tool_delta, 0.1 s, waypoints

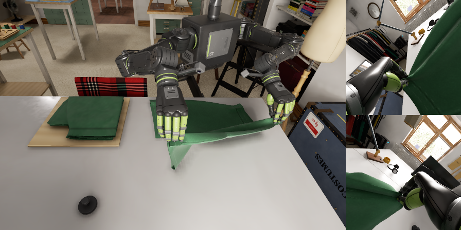R 27 384 352, 7 93 -36, 17 -37 -91, 0, tips 18 33 123, 21 48 125, 4 45 124, -12 47 122, -27 49 109. L 404 478 540, 10 93 -35, -23 37 90, 1, tips 16 -36 125, 22 -51 126, 5 -53 126, -13 -47 122, -28 -49 109. Base. Camera 618, 2 66 75, 100 -3 0

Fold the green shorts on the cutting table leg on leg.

R497478473498500500500t502532485i497480490m501492495r500500500l499501500 L499511490506500500499t504462481i496523489m500512493r500500500l500500500 B500500500
